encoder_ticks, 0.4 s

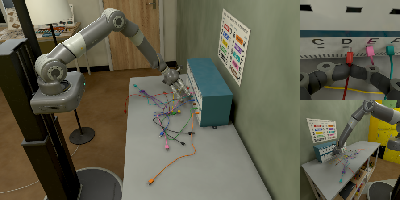R joints -35 61 -1 84 103 -35 35, 747 308 69, 66 -15 -73, -12 -99 10, 0, tips 0 -12 158, 30 110 168, 0 8 161, -30 110 167. Torso joints 890. Base. Camera 510 -1015 893, 0 83 -55, 100 -4 -5
1648,2748,2041,3007,3223,1655,2445,0,0,-12,158,30,110,168,0,8,161,-30,110,167,890,0,0,2048

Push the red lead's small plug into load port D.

1643,2670,2057,3067,3232,1651,2413,0,0,-10,157,30,110,169,0,4,158,-30,110,167,890,0,0,2048
